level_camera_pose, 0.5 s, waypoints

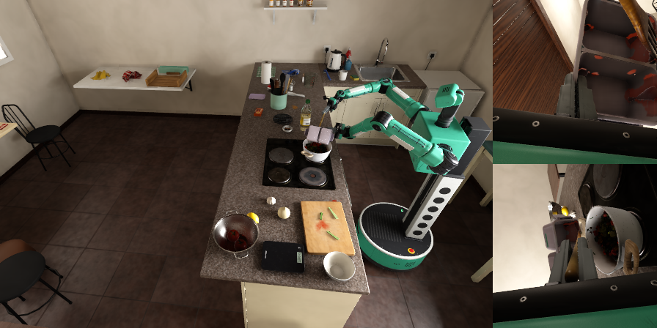R 556 1043 1785, -69 33 -65, 13 93 33, 8. L 542 1047 1571, -90 -36 -25, -22 86 -46, 2. Base. Camera 1305, -2 65 76, 100 3 0
R639761696431533435513593533008 L636762643410464475478586454002 B500500500

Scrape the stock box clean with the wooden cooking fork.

R650781707429502430499600504000 L636762643411462475476586454000
